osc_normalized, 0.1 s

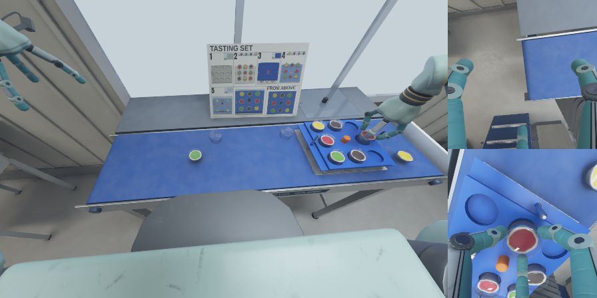R 425 -581 87, 0 0 -100, -100 -1 0, 48, tips 0 -32 146, 28 16 146, -28 16 146. L 520 456 271, 0 0 -100, 39 -92 0, 142, tips 0 82 147, 71 -41 147, -71 -41 147. Base. Camera 98 -7 508, 58 -5 -81, -8 -100 0

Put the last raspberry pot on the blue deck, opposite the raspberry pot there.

[0.000, 0.000, -0.016, 0.000, 0.000, 0.000, 0.54, 0.000, 0.000, 0.000, 0.000, 0.000, 0.000, 0.000, 0.000, 0.000, 0.000, 0.000, 0.000, 0.000, 0.000, 0.000, -1.00, 0.000, 0.000, 0.000, 0.000, 0.000, 0.000, 0.000, 0.000, 0.000, 0.000, 0.000, 0.000]
